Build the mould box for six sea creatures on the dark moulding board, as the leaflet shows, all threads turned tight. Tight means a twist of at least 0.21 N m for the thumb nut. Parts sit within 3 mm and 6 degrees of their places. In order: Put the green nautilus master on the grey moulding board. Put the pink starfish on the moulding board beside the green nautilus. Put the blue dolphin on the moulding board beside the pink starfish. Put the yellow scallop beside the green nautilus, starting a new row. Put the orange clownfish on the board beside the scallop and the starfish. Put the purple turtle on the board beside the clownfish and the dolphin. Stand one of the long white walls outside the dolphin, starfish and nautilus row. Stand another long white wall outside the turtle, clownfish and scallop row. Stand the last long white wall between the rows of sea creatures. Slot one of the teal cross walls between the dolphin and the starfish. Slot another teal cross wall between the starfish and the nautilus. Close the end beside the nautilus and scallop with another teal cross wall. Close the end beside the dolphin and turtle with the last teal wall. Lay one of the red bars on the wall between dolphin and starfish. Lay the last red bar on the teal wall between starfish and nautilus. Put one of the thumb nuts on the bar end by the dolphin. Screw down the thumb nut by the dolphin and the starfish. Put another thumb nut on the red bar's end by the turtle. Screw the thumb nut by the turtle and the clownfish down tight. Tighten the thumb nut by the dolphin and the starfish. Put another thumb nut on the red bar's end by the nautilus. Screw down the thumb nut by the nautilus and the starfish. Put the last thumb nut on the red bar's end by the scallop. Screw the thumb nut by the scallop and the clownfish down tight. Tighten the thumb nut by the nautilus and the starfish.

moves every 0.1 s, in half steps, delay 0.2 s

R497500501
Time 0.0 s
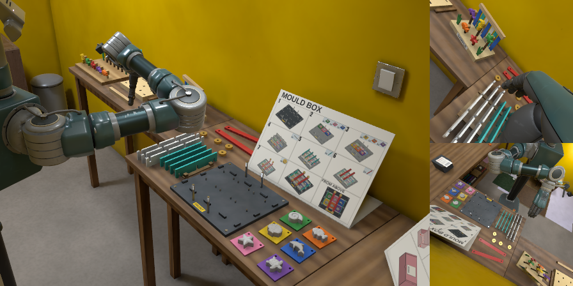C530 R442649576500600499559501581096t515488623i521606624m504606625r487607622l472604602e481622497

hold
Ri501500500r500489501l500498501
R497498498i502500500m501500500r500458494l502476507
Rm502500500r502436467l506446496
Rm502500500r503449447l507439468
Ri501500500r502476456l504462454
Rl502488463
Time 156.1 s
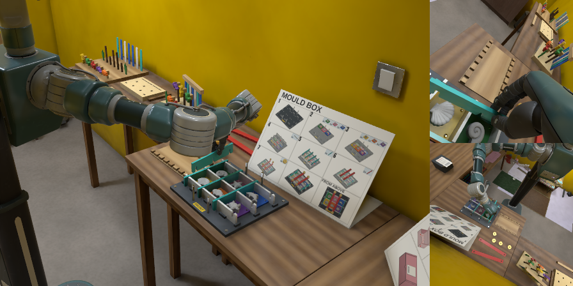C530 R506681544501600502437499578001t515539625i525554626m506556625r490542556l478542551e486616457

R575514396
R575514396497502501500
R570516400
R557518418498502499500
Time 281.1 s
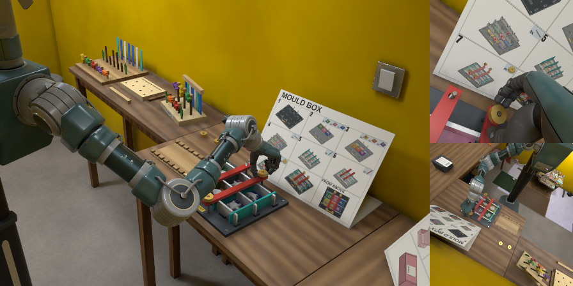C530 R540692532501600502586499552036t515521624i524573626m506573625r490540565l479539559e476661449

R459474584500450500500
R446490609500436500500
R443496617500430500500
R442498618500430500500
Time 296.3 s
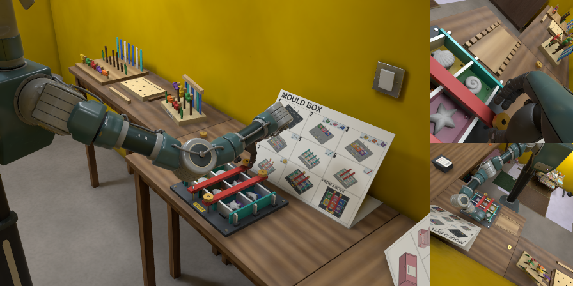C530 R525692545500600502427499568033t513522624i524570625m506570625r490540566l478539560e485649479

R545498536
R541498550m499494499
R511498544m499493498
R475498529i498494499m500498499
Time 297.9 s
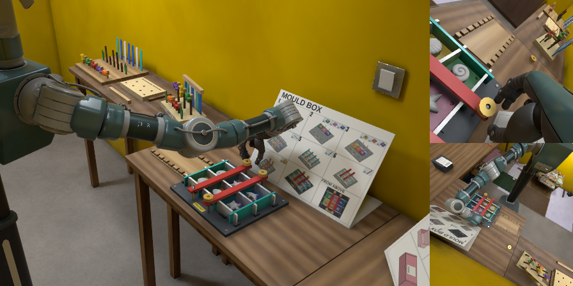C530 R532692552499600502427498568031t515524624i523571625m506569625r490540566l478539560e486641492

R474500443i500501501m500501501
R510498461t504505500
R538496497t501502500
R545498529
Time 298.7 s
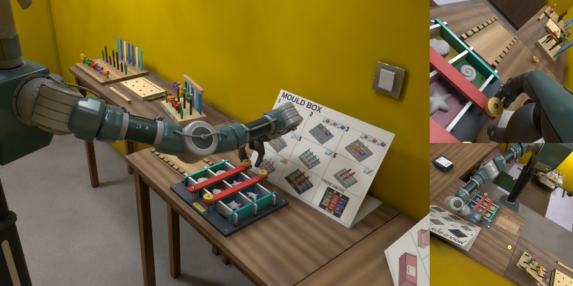C530 R534692549499600502427498568035t515524624i524575627m506571626r490540566l478539560e487642489

R442498464i500499499m500501500
R455500442
R488500448i500501500
R524498473
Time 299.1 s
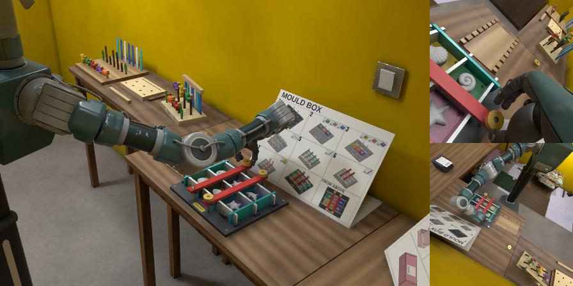C530 R526692547500600502427499568035t512519625i524569625m506570625r490540566l478539560e485648483

R542498510
R546498539
R536498550m499493499
R504498544m499493499
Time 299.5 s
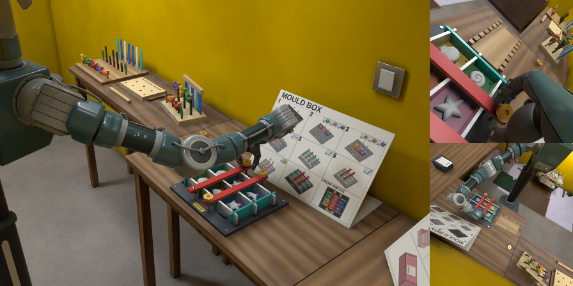C530 R530692544499600502427498568035t515523624i524571626m507577626r490540566l478539560e486648480

R468498524i499493499m500498500
R446500487i500498500
R442498454m500501500
R468500441i500501500
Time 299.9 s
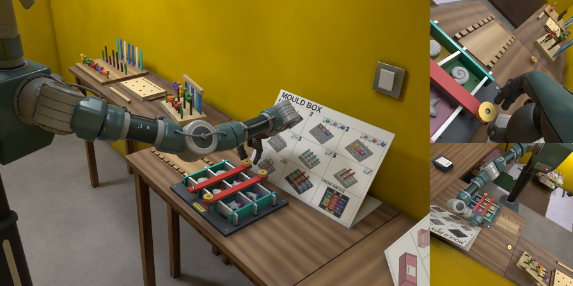C530 R530692552500600502427499568031t515524624i524570625m506569625r490540566l478539560e486643491

R501498452t505505500
R534498487
R544500524
R546498546
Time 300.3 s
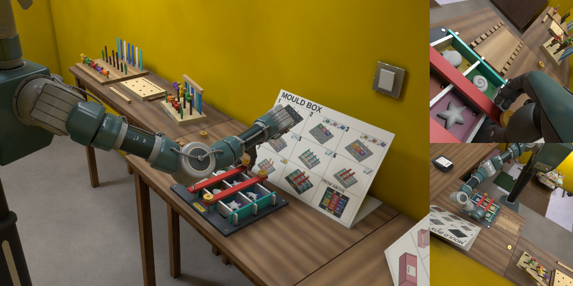C530 R527692542500600502427499568032t515523625i524570625m506570625r490540566l478539560e485650476

R537498538t499500500m499492499
Ri499494499
R503496499i499493499m500499500
Rm500501500
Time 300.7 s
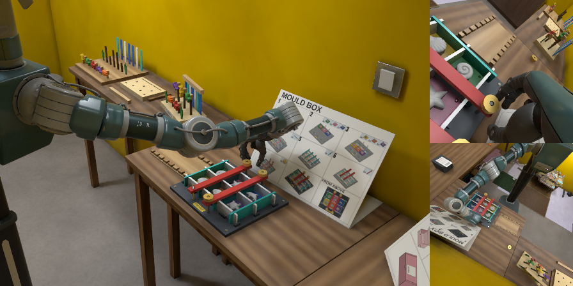C530 R535693550499600502427498568033t515524625i524574626m506570625r490540566l478539560e486640492

Ri499494499
R490498500
R476498513i500493499
R460498519
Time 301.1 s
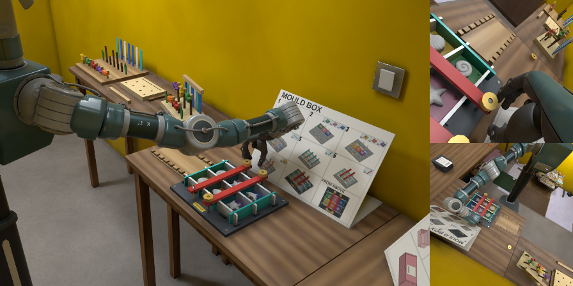C530 R535692549500600502427498568033t515524625i523573626m506570625r490540566l478539560e487639493

R446500497
R441500462i500502501e492554407
R462500442t501500500i500503501
R496498446t506505500
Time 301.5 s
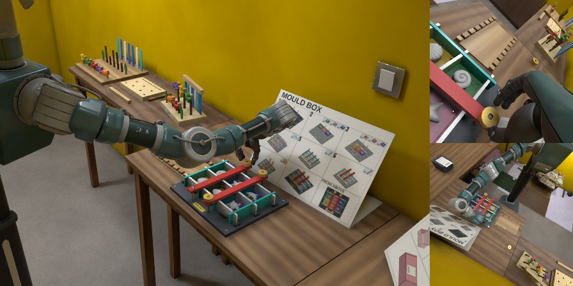C530 R528692550501600502427499568032t511521625i524567625m506571625r490540566l478539560e485646488

R529498479i500502500
R542498517
R544498545
R534498543m498492499
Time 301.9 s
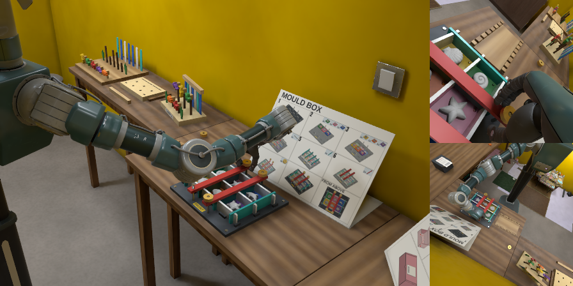C530 R529692542500600502427498568034t515523625i524570626m507575626r490540566l478539560e486649477

R506496526i499495499m499494498
R481498504i499494499m500499500
R469498486
R472498481i500499500
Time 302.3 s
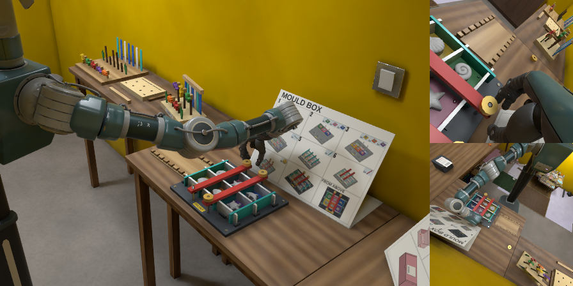C530 R533693550499600502427498568031t515524625i524571625m506569625r490540566l478539560e486641491

R482498487
R491498496
Ri500501500
Ri500501500
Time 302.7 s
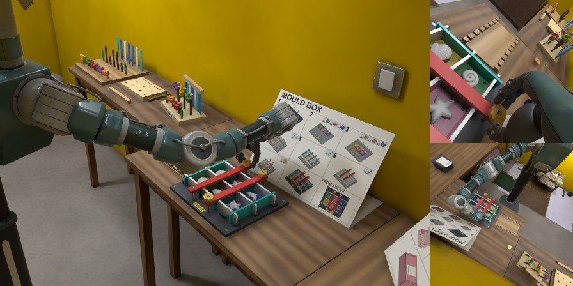C530 R529692547500600502427499568031t515524625i524570625m506570626r490540566l478539560e486647483

hold
hold
R494474501t500495500i500504500m500504500
R490454510500504500500i500505500m500505500
R474454545501516498500t500495500
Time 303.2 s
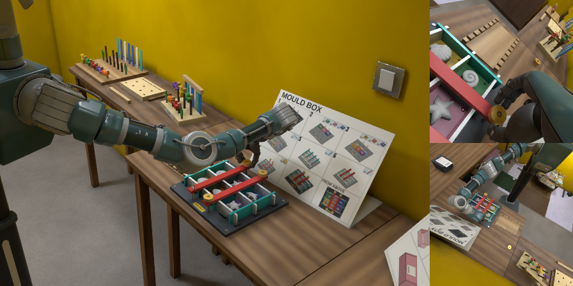C530 R529692547500600502427499568031t515524625i524571625m506570626r490540566l478539560e486647483

R456478581498530499500
R440502607498538499500
R437514615500540500500
R436522616501542498500
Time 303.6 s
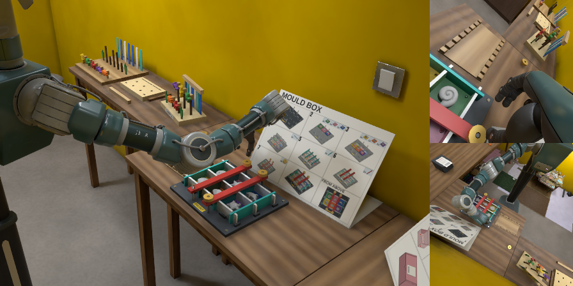C530 R524685558500600501437499577041t515518625i524575625m506575626r490540566l478539560e485648484

R437522615501542498500
R437520615501542498500
R437520615503542499500
R438520618503542499500
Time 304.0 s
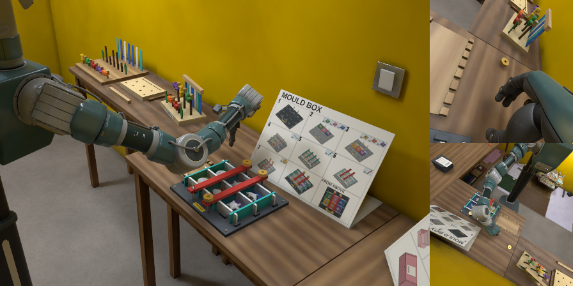C530 R512690581500600501461499592042t515518625i524575625m506575626r490540566l478539560e479654493

R439522616501542498500
R439520616501542498500
R441520610501540498500
R449522591501534498500
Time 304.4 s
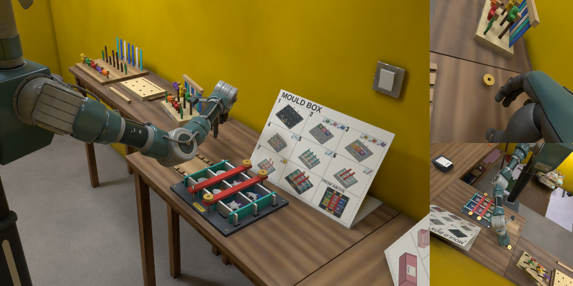C530 R501694605500600501489499599042t515518625i524575625m506575626r490540566l478539560e472657506

R463524567499524497500
R480522535499514497500
R492514511
R498508499
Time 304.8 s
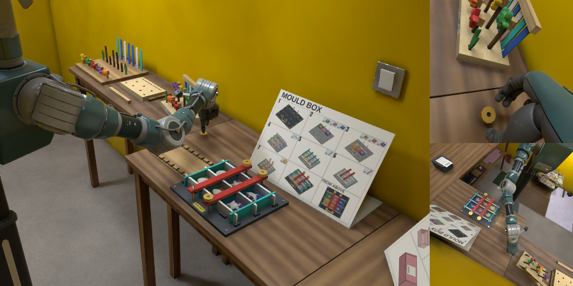C530 R492699622500600501510499600042t515518625i524575625m506575626r490540566l478539560e463655520

hold
R496500499
hold
hold
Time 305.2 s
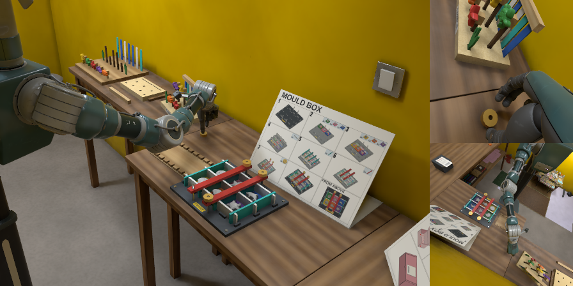C530 R492700623501600501511499599042t515518625i524575625m506575626r490540566l478539560e461655521

R497516498501500503500
R498532496
R498538496
R498524499
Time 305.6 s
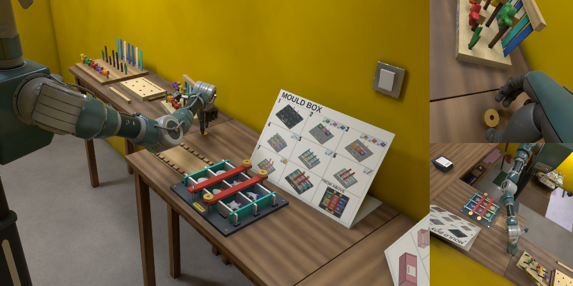C530 R492703622499600501511499599042t515518625i524575625m506575626r490540566l478539560e461655521

hold
R497502498
hold
hold
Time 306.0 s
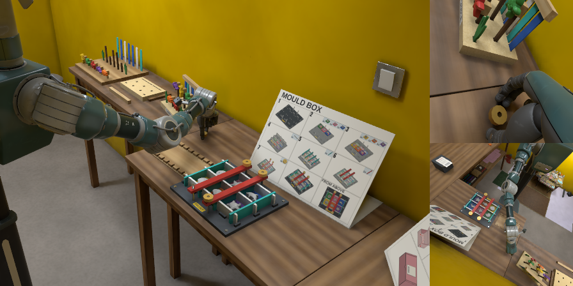C530 R492707622499600501511499599042t515518625i524575625m506575626r490540566l478539560e460656522

hold
hold
hold
R498498499
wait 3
Rt500507500i500495500m500494500
hold
Rt500507500i500495500m500494500
Rt500506500i500495500m500494500
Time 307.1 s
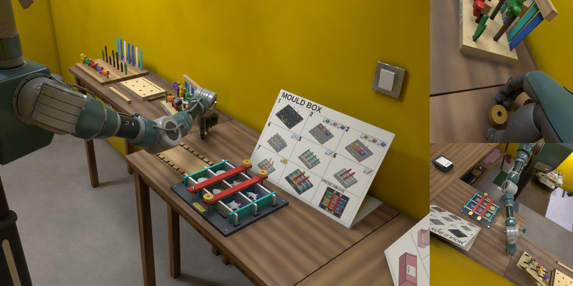C530 R492707622499600501511499599040t515519625i524574625m506574626r490540566l478539560e460656522

Rt500505500i500495500m500494500
Rt500505500i500495500m500494500
R498498499t500500499i500495500m500499499
Rt500503499i500499500m500498499
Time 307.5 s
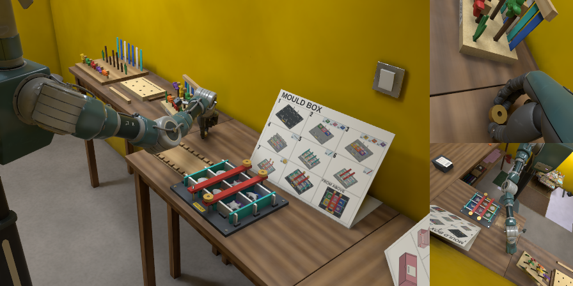C530 R492707622499600501511499599026t515527625i524568625m506567626r490540566l478539560e460656522

Rt500511497i499497499m500494498r500501499l500501499
Rt501520495i499494498m500491497r500500497l501500497
Rt501518495l501501497
Ri499493498r500500497
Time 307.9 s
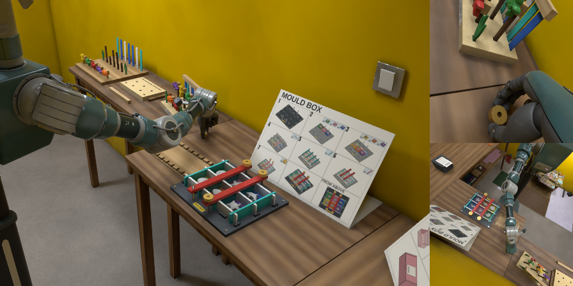C530 R492707622499600501511499599023t515527625i524565626m506565626r490540566l478539559e460656522

Rm499491496r500500497l501501497
Rr500500497
Rr500500497l500500498
Rr500500497l500500498
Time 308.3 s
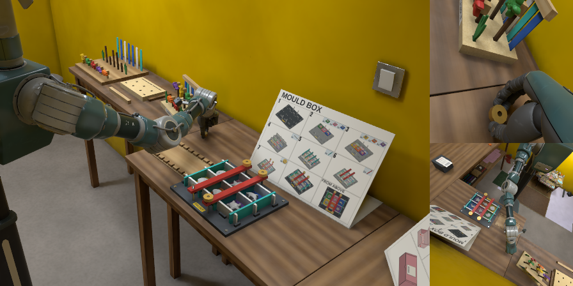C530 R492707622499600501511499599022t515528624i524565625m506565626r490540562l479540556e460656522

hold
R497494498m500491497r500501498l500501498
R497478493
R495462482500496500500e521500480
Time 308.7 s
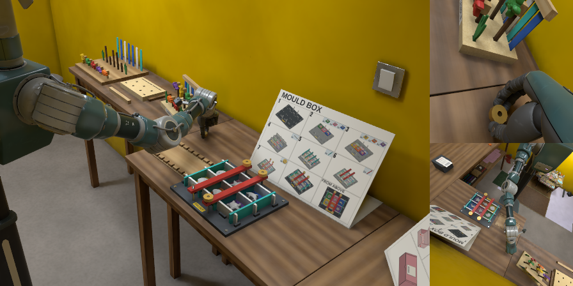C530 R492707622499600501511499599021t515528624i524565625m506565626r490540559l479540553e460656522

R495456448500486500500r499501499l500501499
R493462408500478500500
R494472379500472500500t501518495i499492498m500490496
R491476372500468500500t501520494i499491497m500489496r500501499
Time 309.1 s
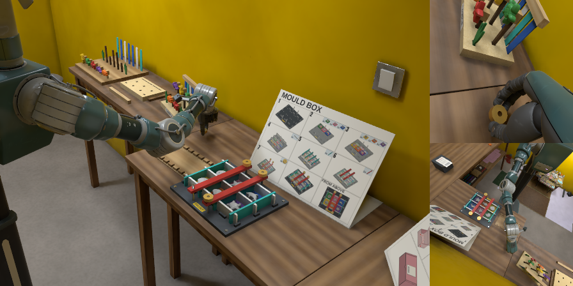C530 R492702619499600501507499600022t515529624i524565625m506565626r490541557l479541552e463657517

R490480371499466502500t502522493i499490497m500488495
R490482371499466502500r500501499
R493482371499468502500r500501499
R493480371499468502500
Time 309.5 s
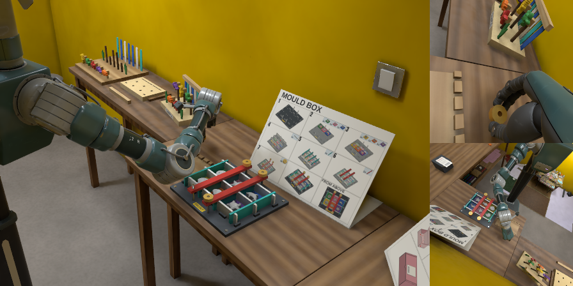C530 R490696594500600502487498599021t515529624i524565625m506565626r490542556l478542551e471665494

R493480371499468502500
R491480369499466502500
R493480371499466502500
R494480369499468502500
